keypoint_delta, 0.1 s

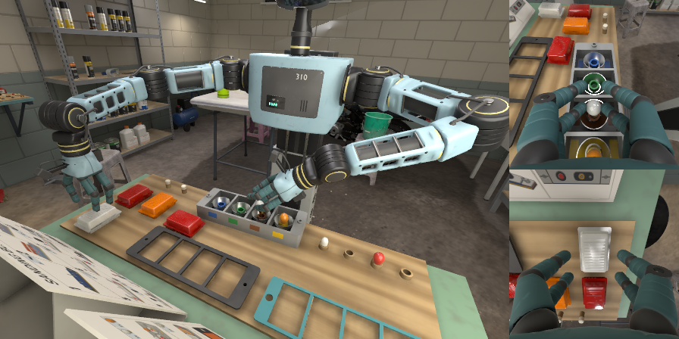R -416 380 525, 0 100 0, -91 0 42, 63, tips 19 -40 131, 19 40 131, -19 40 131, -19 -40 131. L 24 370 538, -71 64 29, 38 0 92, 19, tips 19 18 131, 19 -17 131, -19 -18 131, -19 17 131. Base. Camera 464, 2 47 89, 100 -4 0

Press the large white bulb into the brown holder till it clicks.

R500500500504500498496500502t500500500i500500500m500500500r500500500 L500506499499500496502500504t500500500i500501499m500506498r500496499 B500500500
